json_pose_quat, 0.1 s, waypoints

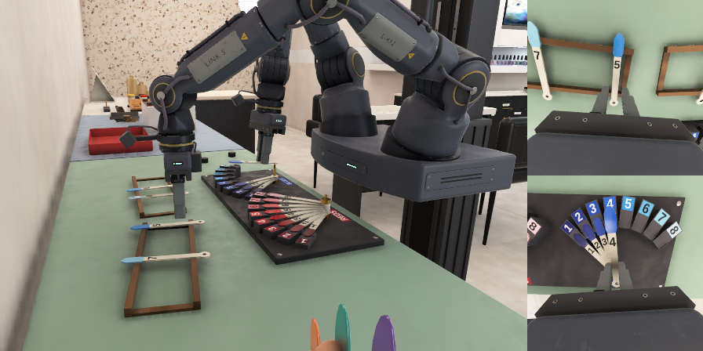R 325 -130 82, 12 1 -99, 12 -99 0, 12. L 580 76 47, 0 0 -100, -15 -99 0, 24. Base. Camera 701 832 330, -35 -90 -27, -93 36 1
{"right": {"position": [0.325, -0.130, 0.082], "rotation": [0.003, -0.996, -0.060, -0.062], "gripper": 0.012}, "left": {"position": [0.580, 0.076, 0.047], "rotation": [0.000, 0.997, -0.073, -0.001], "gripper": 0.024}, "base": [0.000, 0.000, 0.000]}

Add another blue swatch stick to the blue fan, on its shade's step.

{"right": {"rotation": [0.006, -0.997, -0.053, -0.060], "gripper": 0.000}, "left": {"position": [0.578, 0.077, 0.039], "rotation": [0.001, 0.998, -0.070, 0.001]}, "base": [0.000, 0.001, 0.000]}
